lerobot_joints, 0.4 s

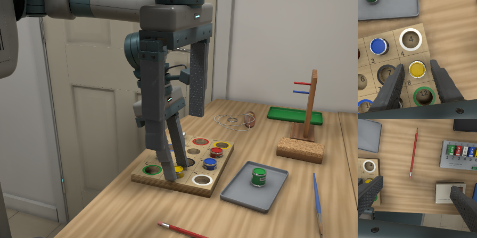R joints 94 19 -80 73 -90 102 -125, 708 -102 215, 0 0 -100, 0 -100 0, 128. L joints 86 24 -98 104 68 -80 84, 628 58 38, 26 0 -97, 0 -100 0, 50. Torso joints 700. Camera 905 -518 403, -40 84 -37, 90 43 1
{"right_j1.pos": 93.8, "right_j2.pos": 19.3, "right_j3.pos": -79.9, "right_j4.pos": 73.5, "right_j5.pos": -90.0, "right_j6.pos": 101.8, "right_j7.pos": -125.5, "right_grip.pos": 100, "left_j1.pos": 85.9, "left_j2.pos": 23.6, "left_j3.pos": -97.7, "left_j4.pos": 104.4, "left_j5.pos": 68.5, "left_j6.pos": -80.1, "left_j7.pos": 84.1, "left_grip.pos": 39, "t1.pos": 700.1}

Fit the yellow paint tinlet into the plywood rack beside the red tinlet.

{"right_j1.pos": 93.8, "right_j2.pos": 19.3, "right_j3.pos": -79.9, "right_j4.pos": 73.5, "right_j5.pos": -90.0, "right_j6.pos": 101.8, "right_j7.pos": -125.5, "right_grip.pos": 100, "left_j1.pos": 85.8, "left_j2.pos": 23.6, "left_j3.pos": -97.7, "left_j4.pos": 104.3, "left_j5.pos": 68.6, "left_j6.pos": -80.1, "left_j7.pos": 84.0, "left_grip.pos": 16, "t1.pos": 700.1}
